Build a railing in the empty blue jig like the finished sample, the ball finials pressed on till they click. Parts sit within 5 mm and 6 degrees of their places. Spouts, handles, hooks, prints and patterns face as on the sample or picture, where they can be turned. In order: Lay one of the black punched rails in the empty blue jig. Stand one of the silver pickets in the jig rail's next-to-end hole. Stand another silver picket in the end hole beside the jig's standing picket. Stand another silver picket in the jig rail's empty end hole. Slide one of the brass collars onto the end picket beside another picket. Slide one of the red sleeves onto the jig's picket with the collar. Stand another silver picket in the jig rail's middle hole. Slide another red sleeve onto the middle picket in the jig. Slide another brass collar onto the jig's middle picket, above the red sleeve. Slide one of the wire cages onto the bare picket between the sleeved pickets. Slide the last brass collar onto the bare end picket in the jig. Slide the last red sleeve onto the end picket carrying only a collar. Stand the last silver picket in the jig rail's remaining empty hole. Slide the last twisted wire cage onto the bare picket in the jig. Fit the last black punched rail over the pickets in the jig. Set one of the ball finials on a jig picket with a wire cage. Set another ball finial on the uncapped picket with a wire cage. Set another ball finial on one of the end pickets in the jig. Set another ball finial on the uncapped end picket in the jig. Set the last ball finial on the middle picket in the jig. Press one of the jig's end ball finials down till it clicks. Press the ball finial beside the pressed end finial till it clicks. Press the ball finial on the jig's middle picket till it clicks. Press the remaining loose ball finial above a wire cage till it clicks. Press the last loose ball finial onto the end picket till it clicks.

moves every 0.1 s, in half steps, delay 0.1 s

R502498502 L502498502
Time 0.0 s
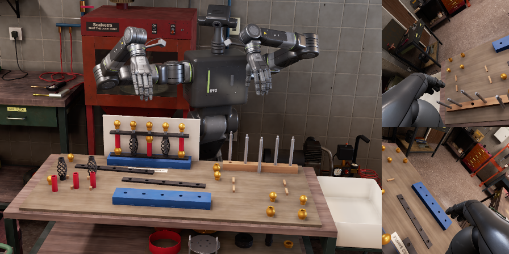C520 R461634697500600500529500404096t515488623i521606624m504606625r487607622l472604602e414636763 L567634721500600500471500596096t515512623i521394624m504394625r487393622l472396602e631601778

R503490504 L503492504e498512488
R503476504e506496489 L501476504e495526472
R503458504e511488482 L501460504e491530463
R502452502e514482479 L502452502e485526462
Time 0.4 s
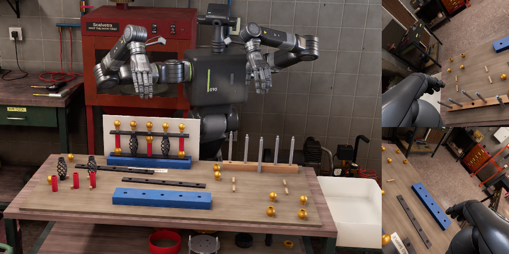C520 R462629697500600500530500404096t515488623i521606624m504606625r487607622l472604602e415635761 L567628721500600500471500596096t515512623i521394624m504394625r487393622l472396602e630605774

R502456500e513480483 L502458500e482526467
R502470502e515494481 L502472500e480536469
R502486502e513506483 L502488502e481538475
Re506510491 Le487526484
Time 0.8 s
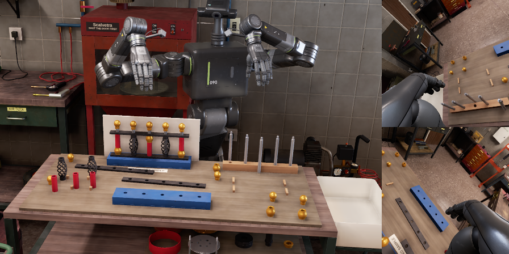C520 R462624697500600500529500404096t515488623i521606624m504606625r487607622l472604602e418633758 L567624721500600500470500596096t515512623i521394624m504394625r487393622l472396602e627611768

hold
R501496504
hold
hold
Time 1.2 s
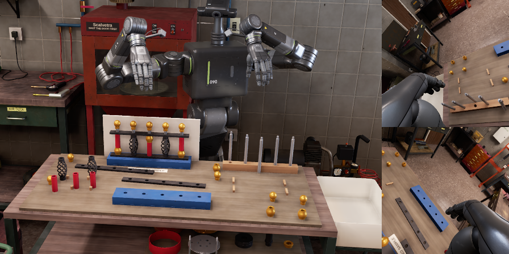C520 R461624697500600500529500404096t515488623i521606624m504606625r487607622l472604602e418634757 L567624721500600500471500596096t515512623i521394624m504394625r487393622l472396602e627612767

Re490488512
Re484478521
Re480472526
R503496504e484474525 Le498494500
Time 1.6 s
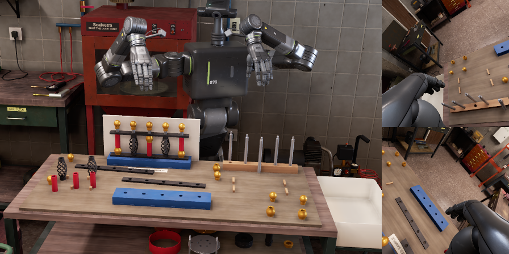C520 R461624697500600500530500404096t515488623i521606624m504606625r487607622l472604602e416630760 L567624721500600500471500596096t515512623i521394624m504394625r487393622l472396602e626612767

Re486476523 Le498496500
Re490480522
Re491480520
Re493478518
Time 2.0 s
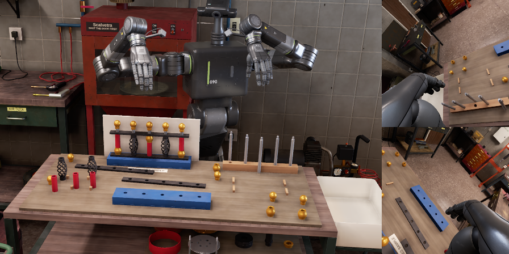C520 R462624697500600500530500404096t515488623i521606624m504606625r487607622l472604602e414626764 L567624721500600500471500596096t515512623i521394624m504394625r487393622l472396602e627612768

hold
Re495484515
hold
Re495484515
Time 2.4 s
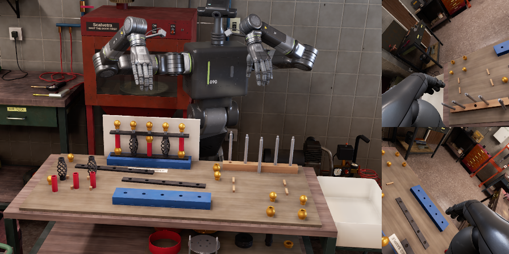C520 R462624697500600500529500404096t515488623i521606624m504606625r487607622l472604602e413623766 L567624721500600500471500596096t515512623i521394624m504394625r487393622l472396602e627612768

Re495484515
hold
Re496486513
Re496484513
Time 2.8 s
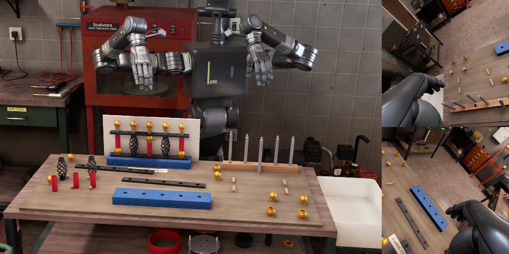C520 R462624697500600500529500404096t515488623i521606624m504606625r487607622l472604602e412620768 L567624721500600500470500596096t515512623i521394624m504394625r487393622l472396602e627612768

hold
Re496484513
hold
Re497482515
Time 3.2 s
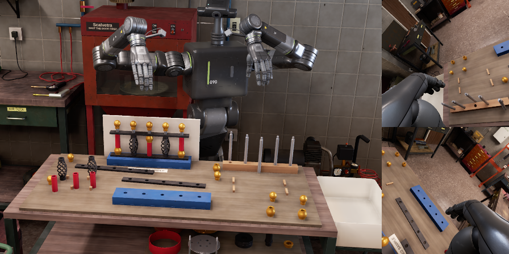C520 R462624697500600500530500404096t515488623i521606624m504606625r487607622l472604602e412617771 L567624721500600500471500596096t515512623i521394624m504394625r487393622l472396602e627612768

Re498482513
Re497480517
Re499478514
hold
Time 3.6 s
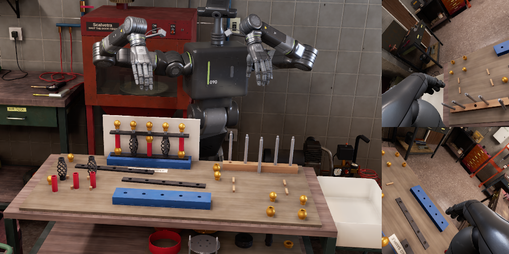C520 R462624697500600500530500404096t515488623i521606624m504606625r487607622l472604602e411613773 L567624721500600500471500596096t515512623i521394624m504394625r487393622l472396602e627612768

Re498488511
hold
hold
hold
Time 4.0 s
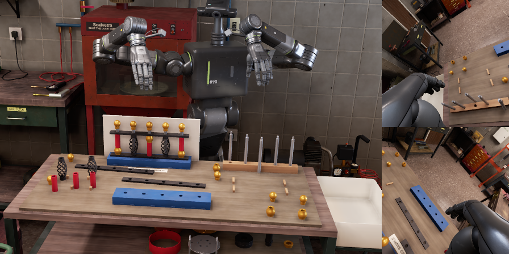C520 R462624697500600500530500404096t515488623i521606624m504606625r487607622l472604602e411612775 L567624721500600500471500596096t515512623i521394624m504394625r487393622l472396602e627612768

hold
B504496492
B510487477
B518476460
B525467446
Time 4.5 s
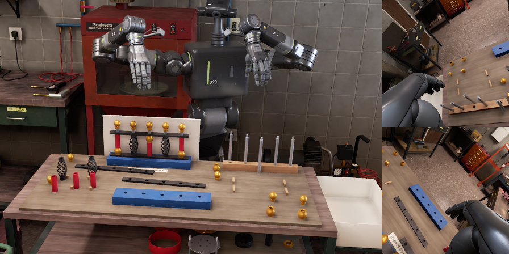C520 R455623698500600500526500403096t515488623i521606624m504606625r487607622l472604602e405612777 L562624718500600499474500597096t515512623i521394624m504394625r487393622l472396602e619612757

B529462436
B531458429
B530459431
B528462436
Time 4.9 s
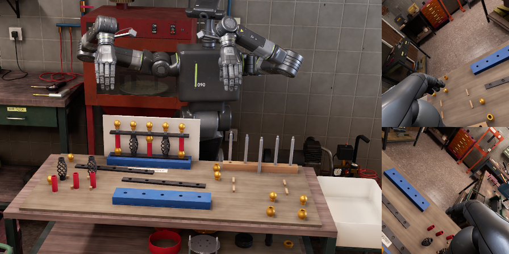C520 R419625698500600501507501400096t515488623i521606624m504606625r487607622l472604602e385612787 L527624697500600500493500600096t515512623i521394624m504394625r487393622l472396602e592612726

L506496508 B523469447
B517477461
B510488478
hold
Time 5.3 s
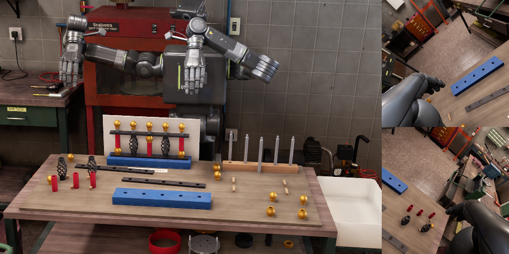C520 R392625704501600500493500400096t515488623i521606624m504606625r487607622l472604602e374612796 L499624688500600500507500600096t515512623i521394624m504394625r487393622l472396602e573612710

hold
hold
hold
hold
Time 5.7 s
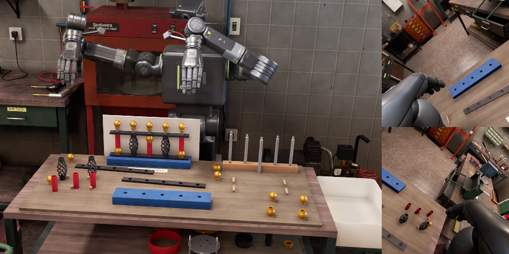C520 R394624705500600500493500400096t515488623i521606624m504606625r487607622l472604602e374611795 L501624689500600500507500600096t515512623i521394624m504394625r487393622l472396602e573612710

hold
hold
hold
hold
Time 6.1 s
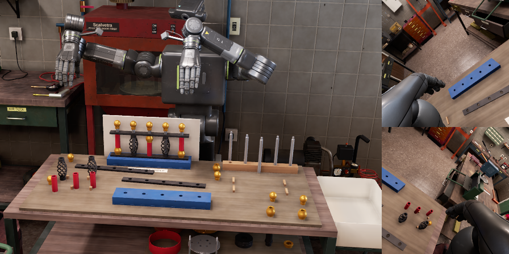C520 R392625705500600500493500400096t515488623i521606624m504606625r487607622l472604602e374612795 L499624688500600500507500600096t515512623i521394624m504394625r487393622l472396602e572612710

hold
hold
hold
hold
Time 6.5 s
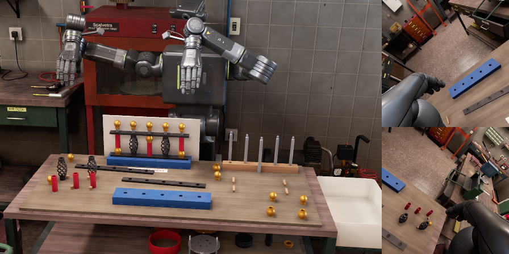C520 R393624705500600500493500400096t515488623i521606624m504606625r487607622l472604602e374612795 L500624688500600500507500600096t515512623i521394624m504394625r487393622l472396602e572612710

R504496500
R509496499
R511496498500498500500e499506491
R511496498e498510489
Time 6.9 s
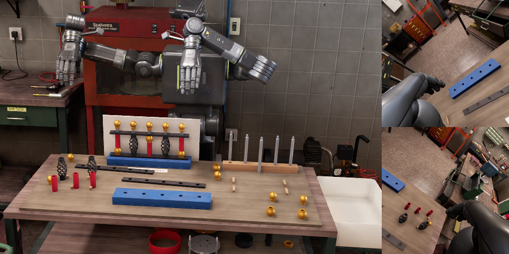C520 R393624705500600500493500400096t515488623i521606624m504606625r487607622l472604602e374611795 L500624688500600500507500600096t515512623i521394624m504394625r487393622l472396602e572612710

R510496496500496500500e498512485
R510494494e498512485
R513494494499496498500e498512485
R513496494e498516485
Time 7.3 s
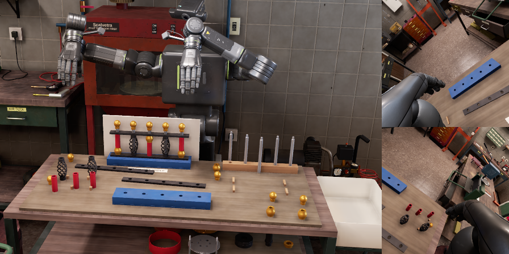C520 R395624703500600500495500400096t515488623i521606624m504606625r487607622l472604602e374613792 L500624688500600500507500600096t515512623i521394624m504394625r487393622l472396602e572612710

R512496497500498496500e498518485
R510498496500498496500e498520485
R508496497500498496500e498520485
R506496499500498496500e499516487
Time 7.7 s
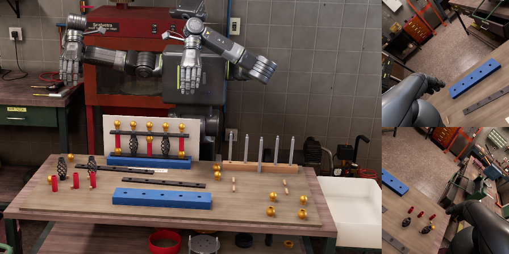C520 R397623702503600500496500400096t515488623i521606624m504606625r487607622l472604602e374617789 L500624688500600500507500600096t515512623i521394624m504394625r487393622l472396602e572612710

R504498500500500496500e498518489
R501498502499500494500e498522489
R498500504499500494500e497528488
R496500505500500493500e497526492
